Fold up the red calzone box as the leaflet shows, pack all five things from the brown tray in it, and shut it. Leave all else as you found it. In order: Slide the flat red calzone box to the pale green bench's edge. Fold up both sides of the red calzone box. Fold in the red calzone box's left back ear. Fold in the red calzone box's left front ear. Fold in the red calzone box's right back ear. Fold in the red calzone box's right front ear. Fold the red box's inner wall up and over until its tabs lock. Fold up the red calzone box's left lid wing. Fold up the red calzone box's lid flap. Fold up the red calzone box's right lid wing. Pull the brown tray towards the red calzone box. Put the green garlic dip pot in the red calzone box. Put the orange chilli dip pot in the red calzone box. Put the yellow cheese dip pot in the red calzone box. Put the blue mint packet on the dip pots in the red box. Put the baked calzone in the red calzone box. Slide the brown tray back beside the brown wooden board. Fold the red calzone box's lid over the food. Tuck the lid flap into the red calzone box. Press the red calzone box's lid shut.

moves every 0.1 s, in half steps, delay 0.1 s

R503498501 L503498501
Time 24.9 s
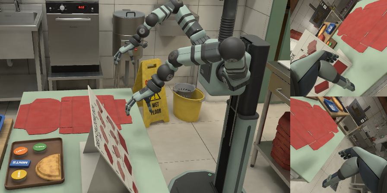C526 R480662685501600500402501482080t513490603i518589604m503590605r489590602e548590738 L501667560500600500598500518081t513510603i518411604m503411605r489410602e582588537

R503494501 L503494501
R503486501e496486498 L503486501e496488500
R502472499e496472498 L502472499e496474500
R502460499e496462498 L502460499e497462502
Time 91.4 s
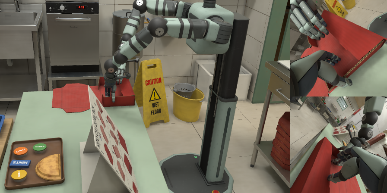C526 R476682670496594466491466406061t508505605i518578605m503578605r489579603e497596754 L466695639507594468523467409064t512501604i518425607m503424605r490424602e518594625

R509502511t503491499e503502517 Lt501495500i500492498
R520486518t504491499 Lt501491501i499494499m500501500
R538474526t505490499 Lt501486501i499497499m500503500
R557474534t504491499 Lt500488501i499496499
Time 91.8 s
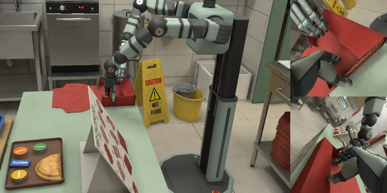C526 R478680671496594466491466406063t509502604i518578605m503578605r489579603e497594756 L466695639508594468523467408063t513500604i518426608m503423605r490424602e518593625

R574486535t503494500 Lt500492501i499495499m500501500
R582498538t502497500 Lt500495500i499494499m500499500
R572486532502506496500t501500500 Lt501497500i499493499m500498500
R553468522504514495500t499502500 Lt501498500
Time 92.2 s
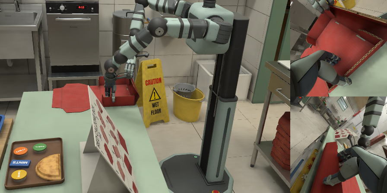C526 R492676678496594466491466406072t514494604i518579605m503578605r489579603e500589764 L466695639507594468523467409061t512498605i518425607m504425605r490424602e518593625

R533472513508524493500t499503501 Lt501499500i499492498
R521490508509530492500t499509501i500497500m500498500r500499500e506488506 Li500491498m500499500
R514500508511532491500t499504501i500499500m500499500r501500500e501490497 Lt500499501
R511502507511532491500r500499500e497488488 Li500490498
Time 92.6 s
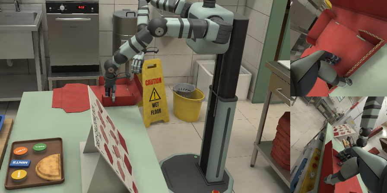C526 R500671682495596472474471408068t513497605i518578605m503578605r489579603e503584769 L466695639507594468523467408063t512500604i518426607m503424605r490424602e518594625

R513502506511532491500t500506500i500496500m500497500
R513502506511532491500t500499500i500499500m500499500r500500499
R513502506512532493500t500500499i500501500r500499500 Lt501494501i499492499
R511502507512532493500t500503500i500498500m500499500r500499500 Lt501492501i499493499m500501500
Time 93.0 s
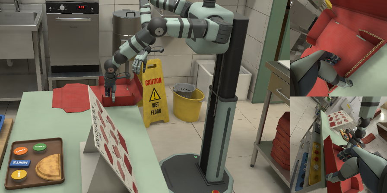C526 R503672684496598481452481415059t513503605i518575605m503576605r489578602e502581765 L466695639507594468523467409066t512503604i518425607m503423605r490424602e518594625

R511502507511532491500t500499500i500501500m500501500 Lt501491501
R511500507511532491500t499500500m500499500r500499500
R511502507511534491500t500500499i500501500m500500499r500499500 Lt501493501
R513502506511534491500t500500499i500499500m500499500 Lt501495500i499492499
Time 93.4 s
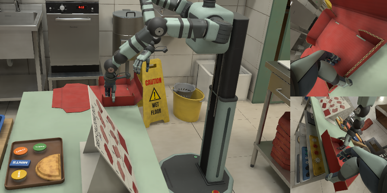C526 R506672686498599490432491427061t513502605i518576606m503576605r489577602e501572751 L466695639508594467523467409063t512500605i518425607m503424605r490424602e518594625

R510502506511534491500t500501500i500499500r500499500 Lt500497500m500499500
R511502507513534490500t500501500i500499500r500499500
R510502508511534491500 Lt500499500i499491498
R510502508509532492500
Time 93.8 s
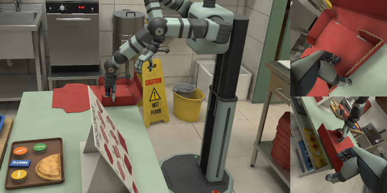C526 R509672688503600499416502445060t513503604i518575606m503575605r489576602e506563727 L466695639507594468523467408063t512500604i518425607m503424605r490424602e518594625

R506500506507522496500
R502500503
Lt501499501
hold
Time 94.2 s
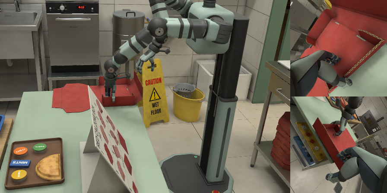C526 R510672690506600503409507459058t513504604i518575605m503575605r489576602e511560715 L466695639507594468523467408064t512501604i518425607m503423605r490424602e518594625

Li500490499
hold
R498512497499502498500 Lt501496501i500491499
R496534489499506498500 Lt500492501i499493499m500501500
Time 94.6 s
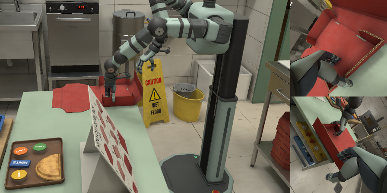C526 R510672690506600503409507459058t513504604i518575605m503575605r489576602e511561715 L466695639507594468523467408065t512502604i518426608m503423605r490424602e518594625

R485540486499508498500 Lr500499500
R466524485 L509526492496500498500t500497500m500498500r500497500
R450508490 Lt501502500i500493498m500495500r500494500
R446502490 L509526495t501504500i500493498m500494500r500494500
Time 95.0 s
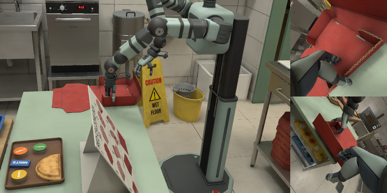C526 R506679687507600502408507463058t513504604i518575605m503574605r489575602e508566716 L466695638507595469523468408063t512499605i518424608m503423605r490423602e518594625

R447502492 L509526495495498499500t500505500i500491497
R448508491 Lt500503500i500488496m500496500
R453516491t500502500m499500500r500499500 L509524495494500497500i500486494m500495500
R457520490t500501500i500499500 Li499487496m500499500
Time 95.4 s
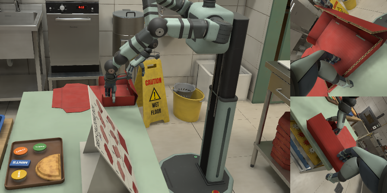C526 R496679685507600502408507463058t513504604i518575605m504574605r489575602e506567720 L467695638507595470524469408069t512505605i518425608m504421605r490418602e519594624

R466520494502500499500t500502500i500498500m500499500r500498500 Lt500493501i499492498m500503500r500504500
R480520498 Lt500487502i499497501m500506501r500505500
R490520499m501500500r500498500 Lt500489502
R491522501t500502500i500502500 Lt501493500i500496499m500503500r500503500
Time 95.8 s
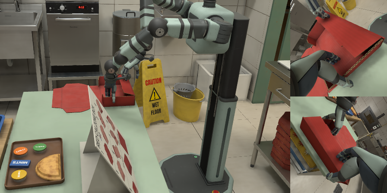C526 R489682683506600503408507463052t513505604i518569605m503570605r489573602e504571721 L467695638507595469523469408065t512500605i517423607m503423605r490421602e518594624

R491526501t500504500i500501500m500500501r500497500 Lt501498500i500495499
R489534502 Lt501500500i500494499m500499500
R488536500i500501501m500498501 Lt500501500
R489540502502500496500t500503500i500502501r500497500 Lt500501500i500492498
